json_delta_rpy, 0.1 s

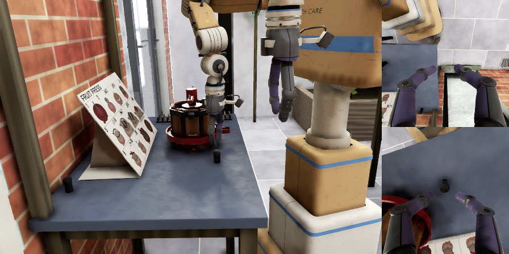R 316 -126 82, 0 0 -100, 57 82 0, 40, tips 0 -30 146, 0 26 147. L 310 246 275, 0 0 -100, 24 97 0, 31, tips 0 24 146, 0 -24 146. Base. Camera 602 753 441, -22 -92 -32, -97 25 -5

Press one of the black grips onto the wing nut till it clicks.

{"right": {"position": {"x": 0.1, "y": -0.5, "z": -9.1}}}
